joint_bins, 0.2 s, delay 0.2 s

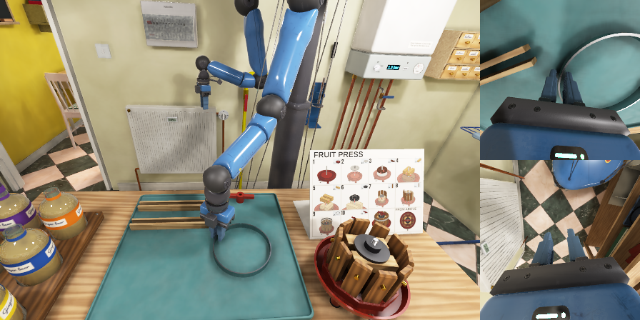R joints 14 -22 133 0 -111 -14, 284 -267 199, 0 0 -100, 0 100 0, 30. L joints 33 20 56 0 -76 7, 465 462 27, 0 0 -100, -63 77 0, 17. Torso joints 829. Base. Camera 625 925 617, -37 -76 -53, -91 41 5

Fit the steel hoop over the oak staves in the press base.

128 128 128 128 128 128 81 128 128 128 128 128 128 0 128 128 128 128
